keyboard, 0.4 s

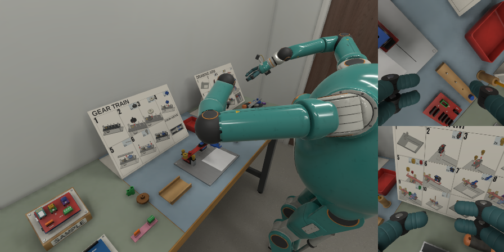R 341 353 1148, -73 63 27, 33 -1 94, 30, tips 0 -24 129, 12 23 131, -12 23 131. L 117 466 813, -11 95 29, -4 -29 96, 62, tips 0 46 144, 12 -33 134, -12 -33 134. Base. Camera 589, -1 51 86, 100 2 0

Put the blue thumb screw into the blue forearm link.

L> d19 f4 w32 i1 q18 l6 x27 thumb 0 -13 -12 index 0 8 0 middle 0 8 0
